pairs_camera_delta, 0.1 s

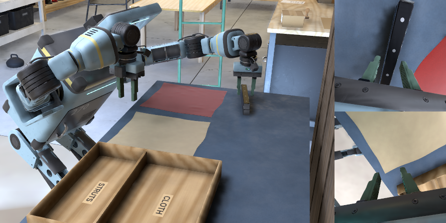R -133 -54 1451, -1 92 40, 84 22 -50, 44. L 323 -81 1784, -1 92 40, -99 -5 10, 44. Base. Camera 1497, 1 -92 -40

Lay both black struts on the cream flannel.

R: position x=+0 y=+0 z=+0 | L: position x=+0 y=+0 z=+0 rotation rx=+0.0 ry=-0.1 rz=+0.0 grip=+1
